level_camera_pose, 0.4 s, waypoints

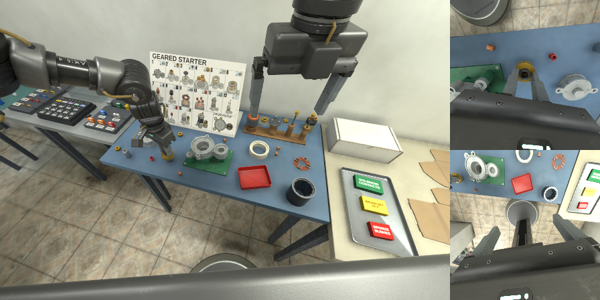R 112 187 245, 0 100 0, 100 0 6, 110. L -225 501 398, 0 100 0, -83 0 56, 27. Base. Camera 563, 0 78 63, 100 0 0
R528547311500600500600500506110 L444625349500600500417500556027 B500500500

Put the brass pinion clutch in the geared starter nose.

L444624350500600500417500556017
